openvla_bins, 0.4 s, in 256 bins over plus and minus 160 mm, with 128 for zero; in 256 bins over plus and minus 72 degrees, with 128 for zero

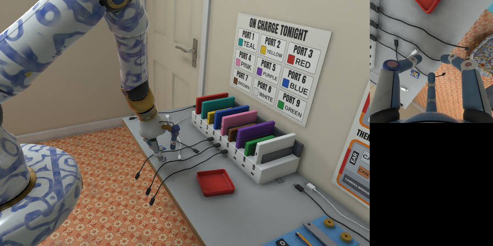R -68 91 896, 27 76 59, -85 47 -22, 45, tips 0 -30 147, 26 15 147, -26 15 146. Base. Camera 1367, 4 -88 -47

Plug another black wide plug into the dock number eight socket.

129 114 121 128 128 128 81 128 128 128 128 128 128 128 128 128 128 128 128
